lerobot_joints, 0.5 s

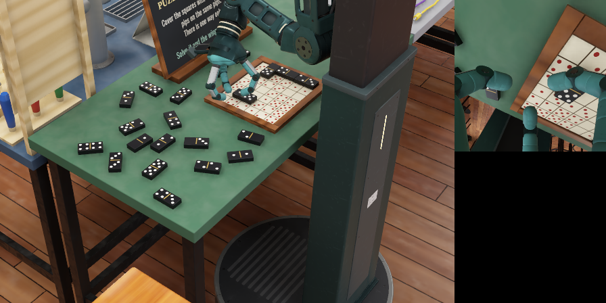R joints 12 -17 114 50 -111 103, 216 67 51, -28 16 -95, -12 -98 -13, 46, tips 0 -32 137, 27 15 137, -27 16 137. Torso joints 766. Base. Camera -736 1297 1168, 47 -60 -64, -79 -62 0
{"j1.pos": 11.5, "j2.pos": -17.5, "j3.pos": 114.3, "j4.pos": 49.7, "j5.pos": -111.0, "j6.pos": 103.2, "grip.pos": 31, "thumb_x.pos": 0.0, "thumb_y.pos": -31.8, "thumb_z.pos": 136.7, "index_x.pos": 26.8, "index_y.pos": 15.5, "index_z.pos": 136.7, "middle_x.pos": -27.0, "middle_y.pos": 15.6, "middle_z.pos": 136.6, "t1.pos": 766.0, "forward.pos": 0.0, "left.pos": 0.0, "turn_left.pos": 0.0}

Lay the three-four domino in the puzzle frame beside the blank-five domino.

{"j1.pos": -32.5, "j2.pos": -16.1, "j3.pos": 112.7, "j4.pos": 54.3, "j5.pos": -99.2, "j6.pos": 93.4, "grip.pos": 31, "thumb_x.pos": 0.0, "thumb_y.pos": -31.3, "thumb_z.pos": 136.2, "index_x.pos": 26.4, "index_y.pos": 15.1, "index_z.pos": 136.4, "middle_x.pos": -26.7, "middle_y.pos": 15.3, "middle_z.pos": 136.3, "t1.pos": 766.0, "forward.pos": 0.0, "left.pos": 0.0, "turn_left.pos": 0.0}
